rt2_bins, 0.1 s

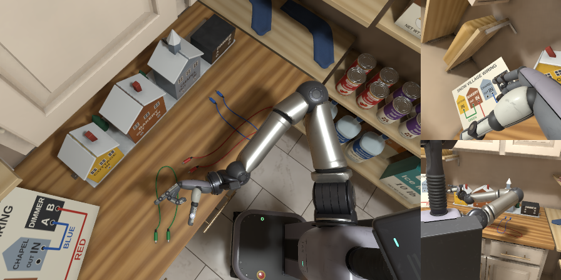R 497 -81 260, 42 91 3, 90 -42 11, 61, tips 13 -10 103, 13 89 104, 5 37 63, -9 33 59. Base. Camera 435 -30 989, -2 -32 -95, -100 -8 5

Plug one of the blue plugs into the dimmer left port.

0 128 127 128 128 128 128 61 128 128 128 128 128 128 128 128 128 128 128 128 128 128 128
